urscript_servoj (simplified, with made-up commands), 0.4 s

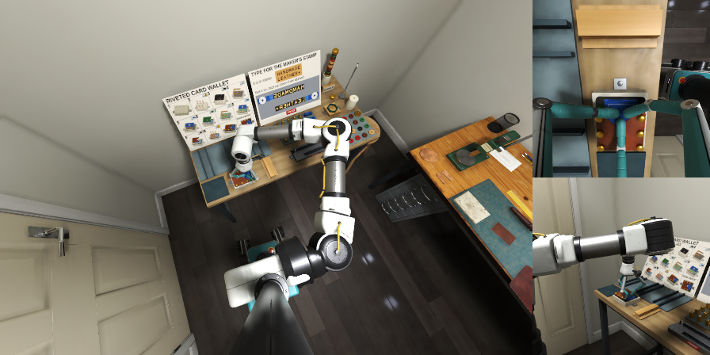R joints 103 31 -109 99 -84 73 91, 495 -30 15, -1 5 -100, -91 42 3, 8, tips 0 -11 168, 9 5 168, -9 5 167. Torso joints 288. Camera 107 -22 967, 34 -11 -93, -30 -95 0
servoj([1.8033, 0.5329, -1.8939, 1.7348, -1.4621, 1.2672, 1.5956])
rq_move(244)
set_thumb([0.000, -0.011, 0.168])
set_index([0.009, 0.005, 0.168])
set_middle([-0.009, 0.005, 0.167])
set_torso([0.288])

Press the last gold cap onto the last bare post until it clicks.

servoj([1.7841, 0.5585, -1.8862, 1.7405, -1.4623, 1.2350, 1.5754])
set_thumb([0.000, -0.010, 0.168])
set_middle([-0.009, 0.005, 0.168])
